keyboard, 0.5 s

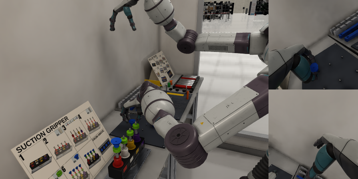R -70 88 1226, 0 100 0, -91 0 42, 119, tips 21 -14 152, 30 130 154, 6 130 155. L -36 611 1069, -3 100 1, 91 3 -42, 37, tips 22 -30 153, 34 -88 154, 9 -86 154. Base. Camera 670, -1 36 93, 100 4 0

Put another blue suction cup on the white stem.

L> a5 r86 s62 x18 thumb 0 -3 -1 index 0 2 0 middle 0 1 0
